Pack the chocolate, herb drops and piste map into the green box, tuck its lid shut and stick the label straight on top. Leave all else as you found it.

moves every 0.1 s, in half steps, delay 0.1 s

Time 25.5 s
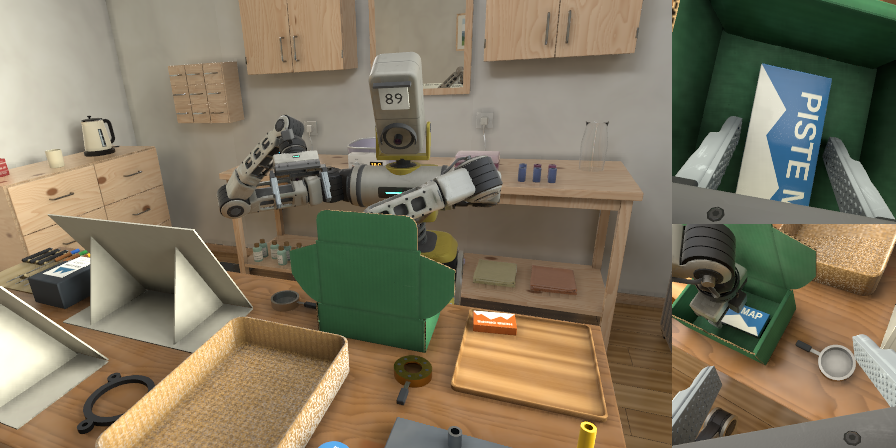C521 R476580507517571432403500475110e419592562 L524635463536592485462500408070e572565485

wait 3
L493452505
L489406508500502500529
L503394508500506500500e512444524
L527410505498512499500
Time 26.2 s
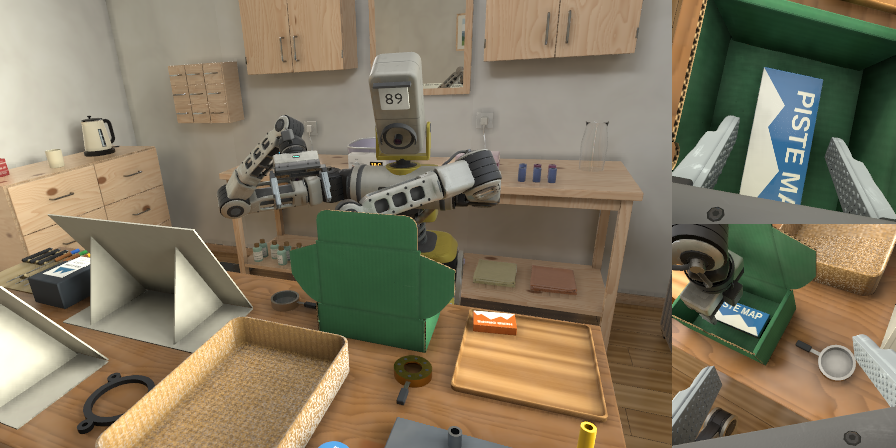C521 R476580507517571431403500475110e419593562 L522622465536592484460500408099e573557488

L564440498498522499500
L593472493496530498500
L606490489496532498500
L608494489496532498500
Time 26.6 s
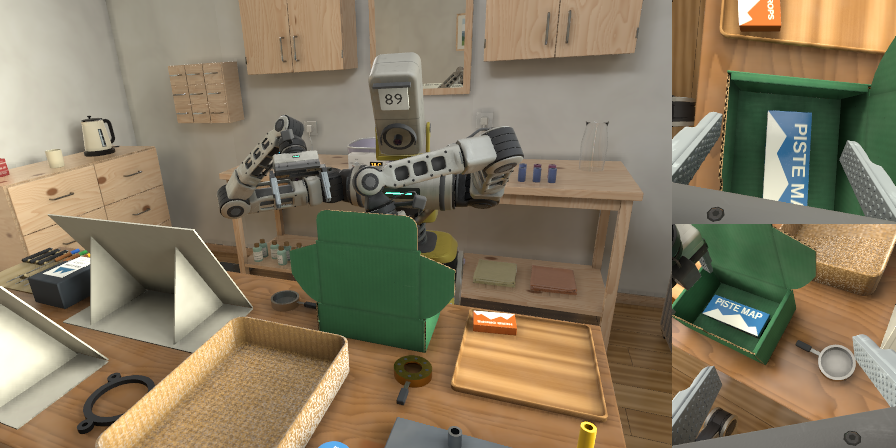C521 R476580507517571432403500475110e419593562 L538611464533591476444498417099e594550489

L608494489497532496500
L605496488497534496500
L590496489497536496500
L573496492496536498500
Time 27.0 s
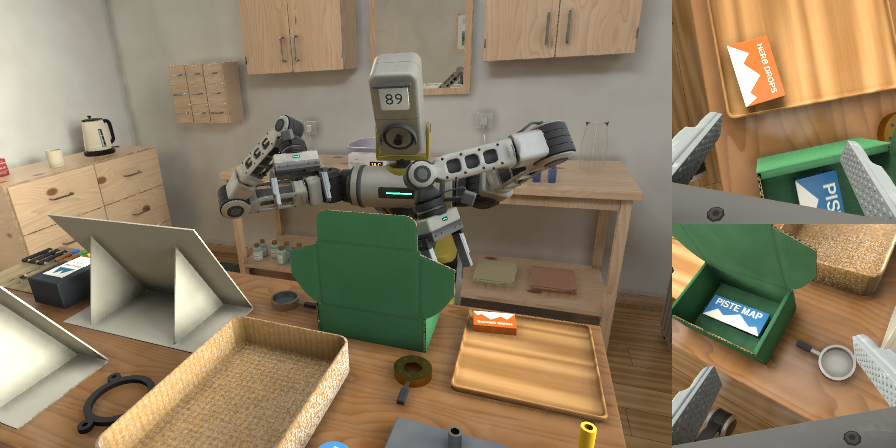C521 R476580507518571432403500475110e419593562 L561610461526590466425497434099e620552492

L554494491496536498500
L540496491496536496500
L529496492496536496500e553516524
L521496493496536498500e546516523
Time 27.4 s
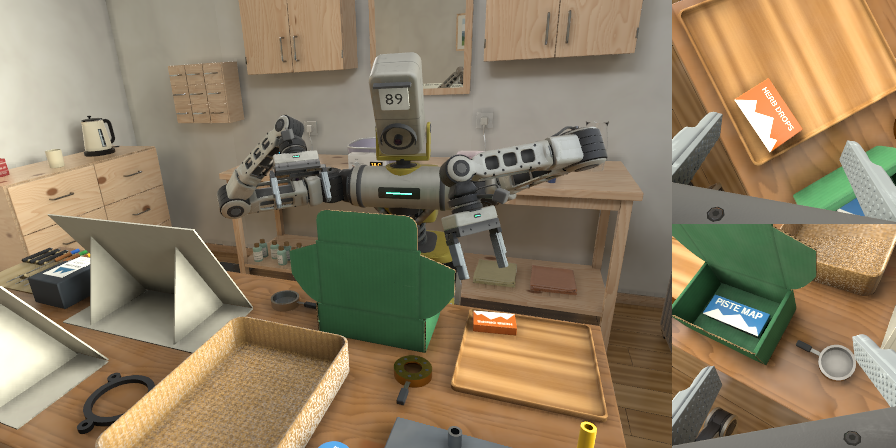C521 R476580507517571432403500475110e419593562 L572609460517588456409497458099e635557498

L514494494496538498500
L509496496496538498500
L504496496496536498500
L504496496496536498500
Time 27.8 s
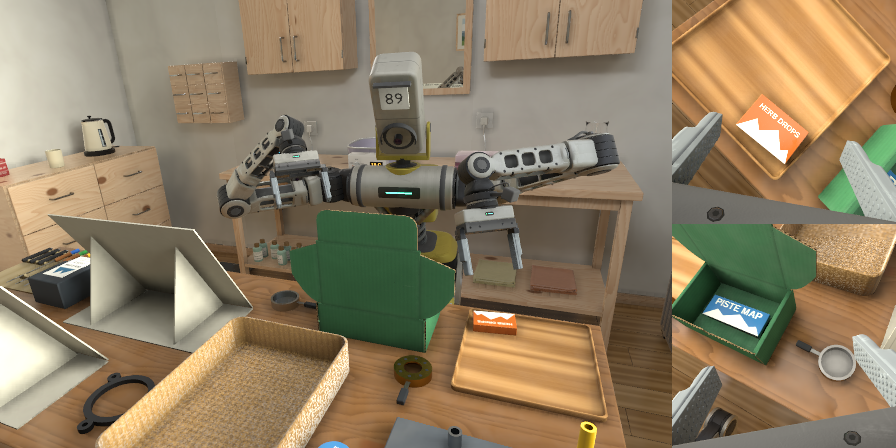C521 R476580507517571432403500475110e419593562 L575608458504587451401497486099e644562502

L502496496495538497500
L502498496495538497500
L502498496496536498500
L504496497496534498500
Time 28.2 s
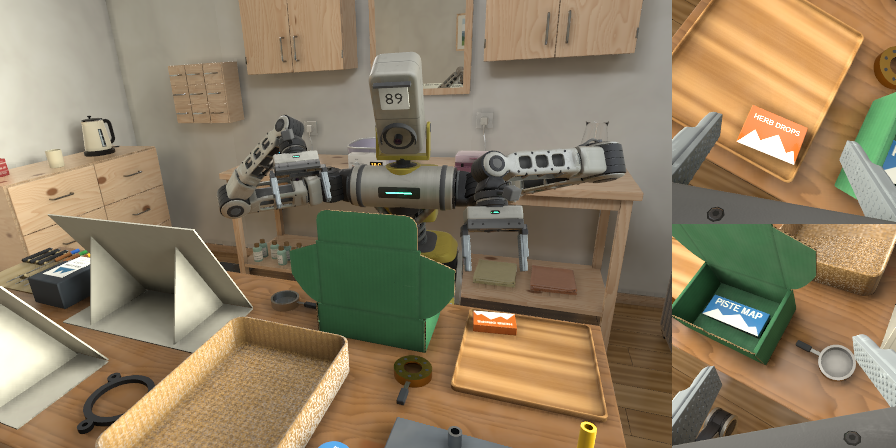C521 R476580507517571432403500475110e419593562 L576607458491585449401499515099e651568506

L501496498498522499500
L500500500
hold
L500500500
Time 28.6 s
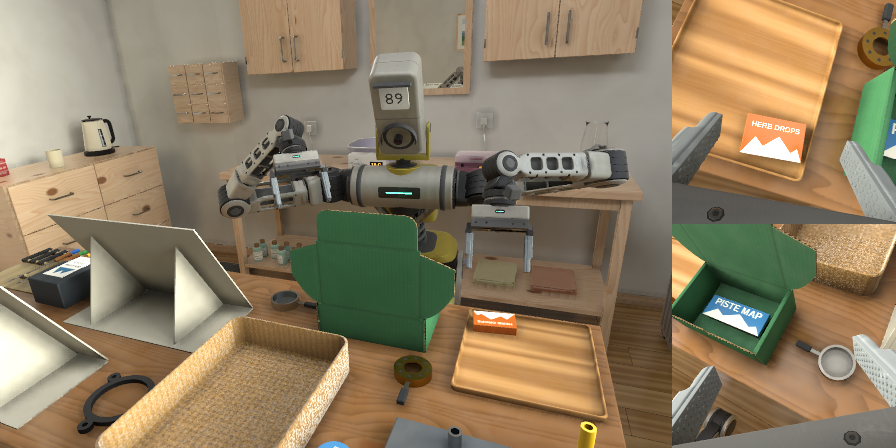C521 R476580507517571432403500475110e419592562 L576607457485585449404500528099e653570507

L501506498
L498538490
L496574482500498500500e496510491
L496590482
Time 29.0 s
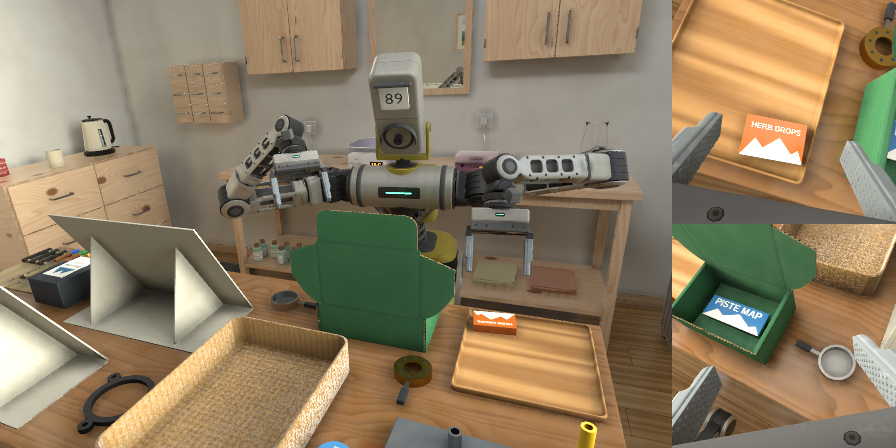C521 R476580507517571431403500475110e419593562 L576612456485585449404500527099e652571506

L496586485
L497572492
L499554497
L500542500
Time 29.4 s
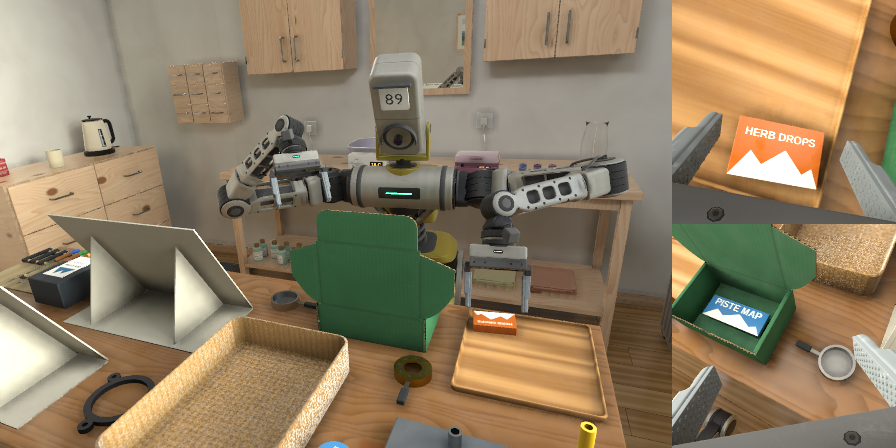C521 R476580507517571432403500475110e419593562 L575630453486585449404500527099e651576503

L502532501500498500500
L499518502
hold
L500500500
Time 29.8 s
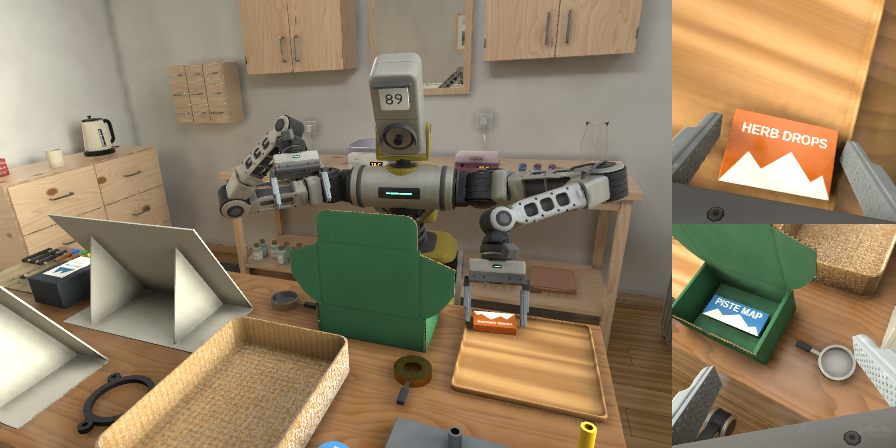C521 R476580507517571432403500475110e419593562 L575635453486585449403500526099e651577502

L500500500500500500478
hold
hold
hold
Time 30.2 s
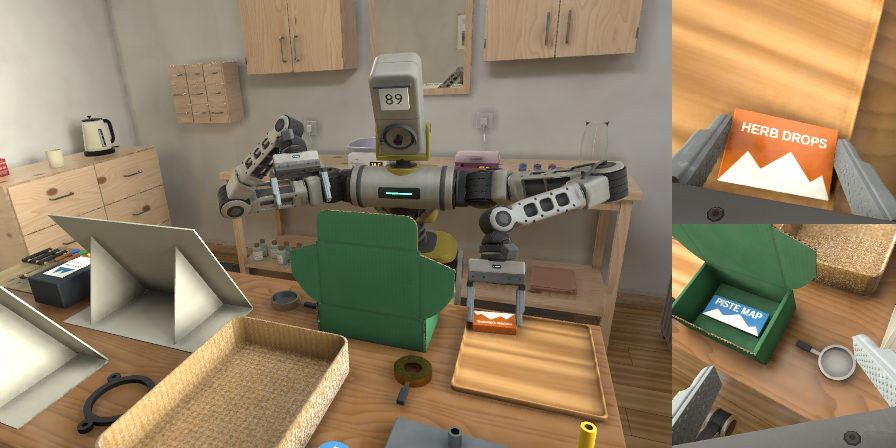C521 R476580507517571432403500475110e419593562 L575635453486585449403500526084e651577502

hold
L502500501500500500492
hold
L501500498
hold
L500492500
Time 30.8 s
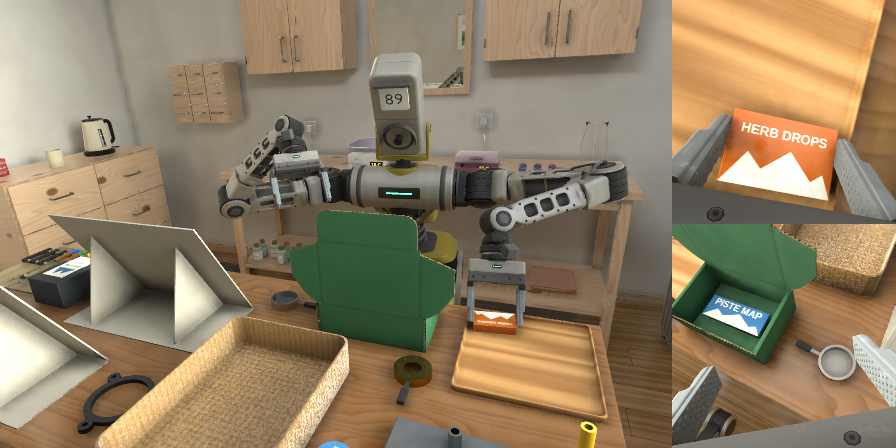C521 R476580507517571432403500475110e419593562 L575635453486585449403500526084e651577503

L498454499500502500500
L496412494e499466511
L488398480500506500500
L473404473500510500500
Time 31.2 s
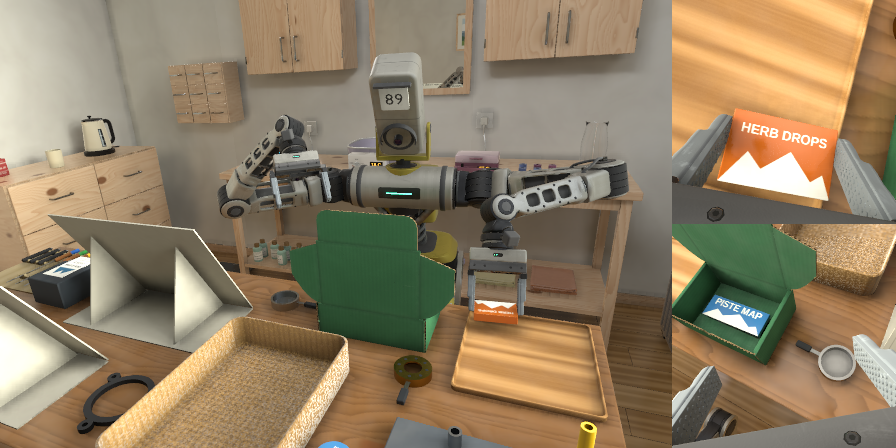C521 R476580507517571432403500475110e419593562 L575623452485585449404500527084e650571504

L444430483500510500500
L415454500500510500500
L400478517
L397494527500504500500e416454462
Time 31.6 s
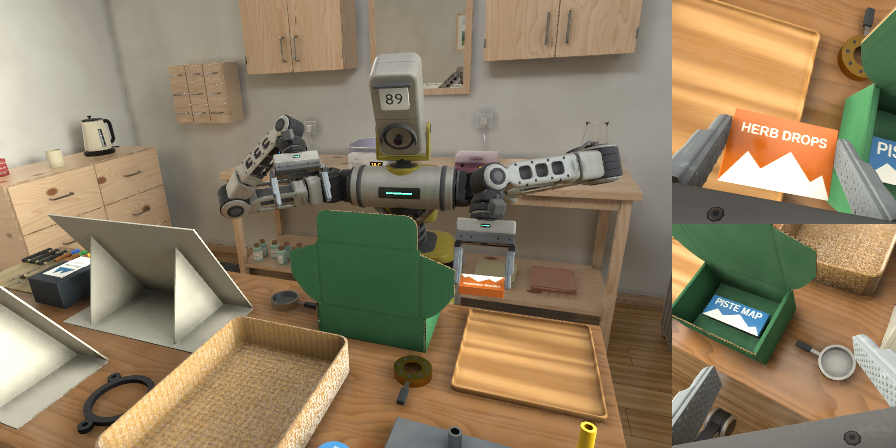C521 R476580507517571432403500476110e419593562 L560609450482585451406500535084e637562496

L396500528e411456469
L396500528499502502500
L395500530499504502500
L395500530500504500500
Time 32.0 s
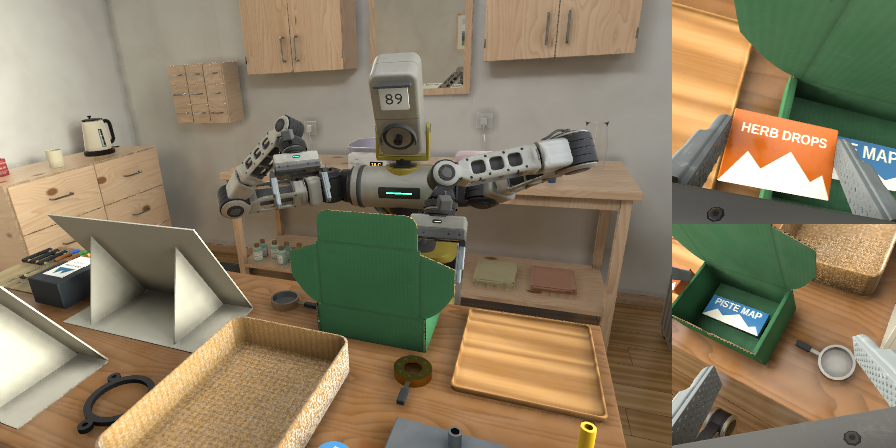C521 R476580507517571432403500476110e419593562 L537609456481585451407500536084e617554490

L396500528500504500500
L403500528e408484496
L442500518
hold
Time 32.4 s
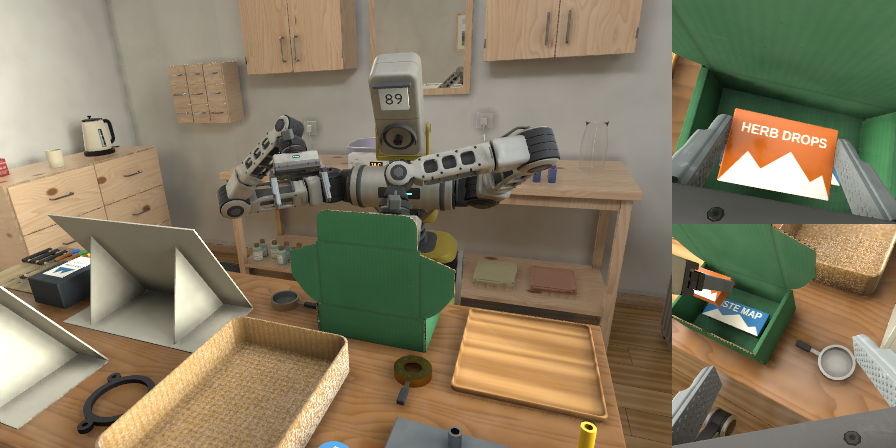C521 R476580507517571432403500476110e419592562 L516609462480585451408500538084e597551488

hold
hold
L500540500
L503578499500502500500
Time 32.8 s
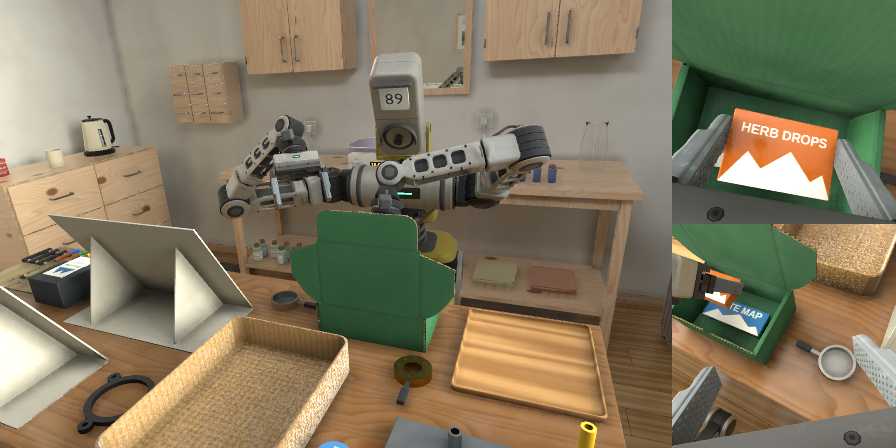C521 R476580507517571432403500475110e419593562 L515610462480585451408500538084e597552487

L503584499
L502568501
L499552502
L500536500
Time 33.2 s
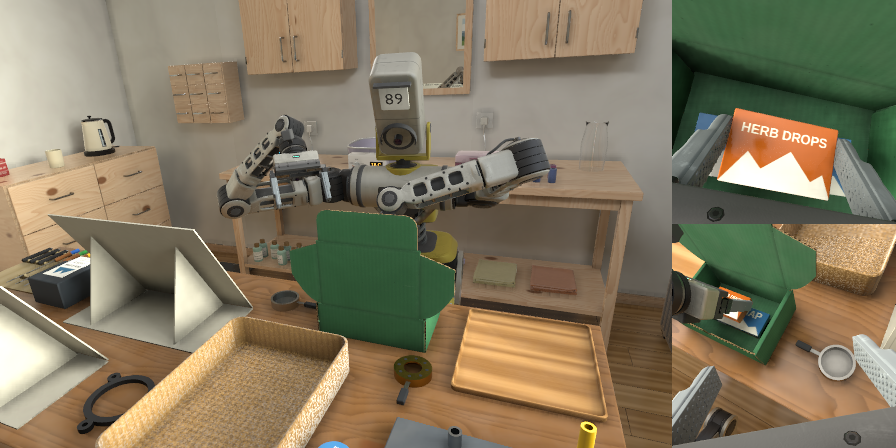C521 R476580507517571432403500475110e419593562 L516627462479585451408500539084e595559483

L500516500
L502504501500500500513
hold
L501500498
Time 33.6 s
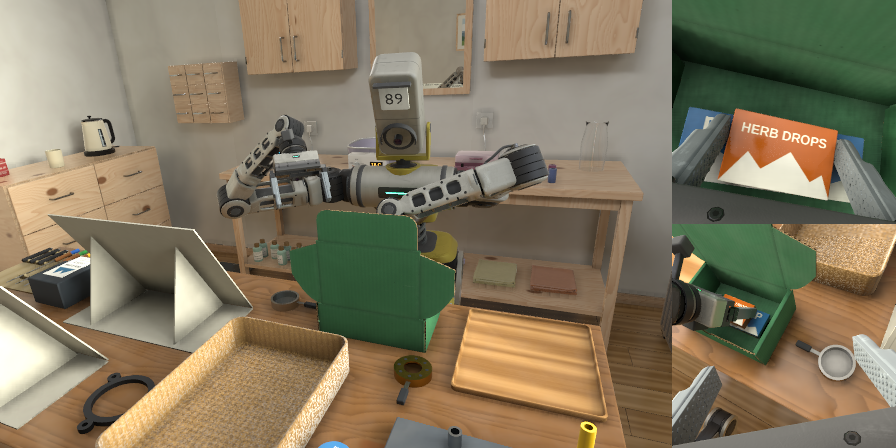C521 R476580507517571432403500475110e419593562 L516630462479585451408500539097e595560483

hold
hold
hold
R498504477504486502460e498498508 L504456504500502500500e513474513
R495506453504470504460e500502500 L512414508500508500500e531456522
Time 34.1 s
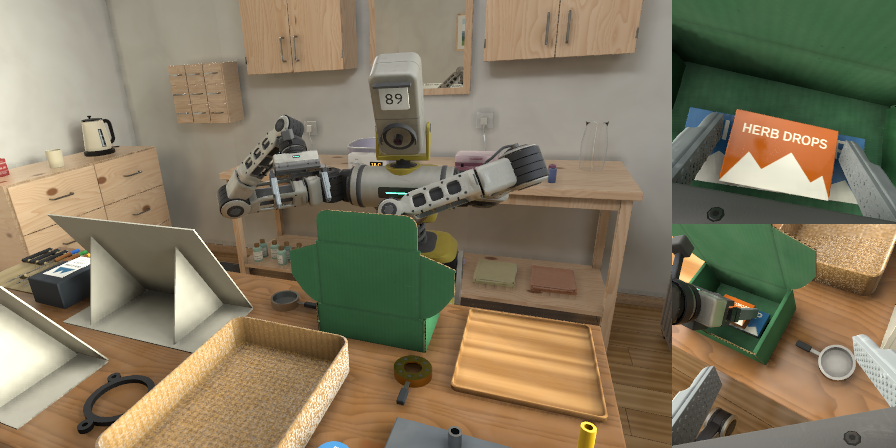C521 R476581505520572433404500471110e419592563 L516627463479585452408500540097e596558484

R494506445504466504460e507508481 L520414505497520501500
R495510444506466505465 L529440501497530501500
R495510444506466505500 L530458497499536502500
R494508445506466505500 L531468496499538502500
